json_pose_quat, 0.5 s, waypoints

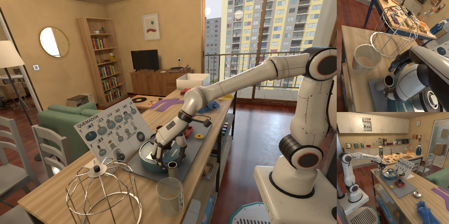R 584 94 940, 0 -1 -100, 89 46 -1, 52, tips 21 30 177, 34 103 178, 9 104 178, -14 57 94, -30 55 85. Camera 455 656 1426, 20 -89 -40, -98 -18 -8
{"arm": {"position": [0.584, 0.094, 0.940], "rotation": [0.002, 0.520, 0.854, -0.006], "gripper": 0.052, "thumb": [0.021, 0.030, 0.177], "index": [0.034, 0.103, 0.178], "middle": [0.009, 0.104, 0.178], "ring": [-0.014, 0.057, 0.094], "little": [-0.030, 0.055, 0.085]}}

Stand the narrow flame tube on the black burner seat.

{"arm": {"position": [0.584, 0.094, 0.910], "gripper": 0.035, "thumb": [0.021, 0.039, 0.177], "index": [0.034, 0.093, 0.178], "middle": [0.009, 0.096, 0.178], "little": [-0.030, 0.056, 0.085]}}
